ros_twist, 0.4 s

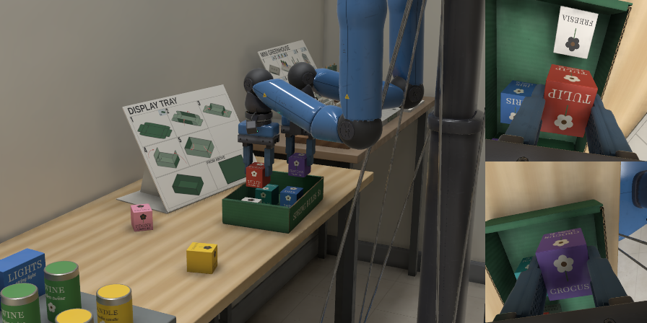R 280 -19 120, 0 0 -100, -100 -2 0, 45. L 346 108 118, 0 0 -100, 100 2 0, 45. Base. Camera -356 1760 653, 40 -88 -27, -91 -41 0

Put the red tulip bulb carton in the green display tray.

right_twist: {linear: {x: 0.002, y: 0.001, z: -0.081}, angular: {x: 0.00, y: 0.00, z: 0.00}}
right_gripper: {position: 0.037}
left_twist: {linear: {x: -0.001, y: -0.001, z: -0.081}, angular: {x: 0.00, y: 0.00, z: 0.00}}
left_gripper: {position: 0.037}
cmd_vel: {linear: {x: 0.000, y: 0.000}, angular: {z: 0.000}}
